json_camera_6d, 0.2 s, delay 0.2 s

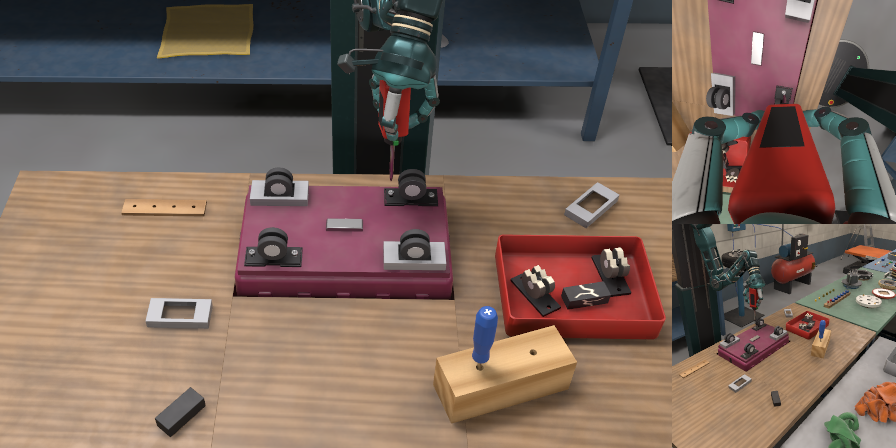R 101 -165 1381, -3 70 71, 36 -65 67, 34, tips 0 -30 150, 25 15 150, -15 9 148. Base. Camera 1096, -1 -70 -72
{"arm": {"position": [0.101, -0.165, 1.381], "rotation": [-0.932, -0.278, 0.231, 0.360, -0.654, 0.666], "gripper": 0.034, "thumb": [0.000, -0.030, 0.150], "index": [0.025, 0.015, 0.150], "middle": [-0.015, 0.009, 0.148]}, "base": [0.000, 0.000, 0.000]}

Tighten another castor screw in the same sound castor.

{"arm": {"position": [0.103, -0.153, 1.392], "rotation": [-0.930, -0.284, 0.234, 0.366, -0.646, 0.670], "gripper": 0.032, "thumb": [0.000, 0.016, 0.121], "index": [-0.024, -0.014, 0.105], "middle": [0.027, -0.016, 0.105]}, "base": [0.000, 0.000, 0.000]}
